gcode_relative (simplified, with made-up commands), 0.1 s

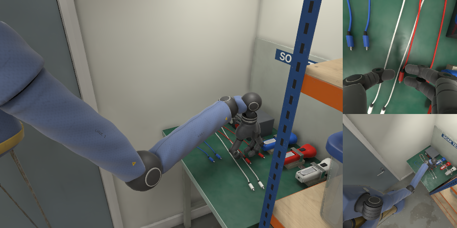R 801 -563 25, 0 0 -100, 87 -50 0, 20, tips 0 -22 158, 15 21 160, -15 20 160. Base. Camera -77 -792 748, 71 49 -50, 54 -84 -5

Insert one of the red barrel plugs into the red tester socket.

G91 G1 X0.1 Y-0.4 Z-1.0 A0.1 B0.0 C-1.0 S20.3
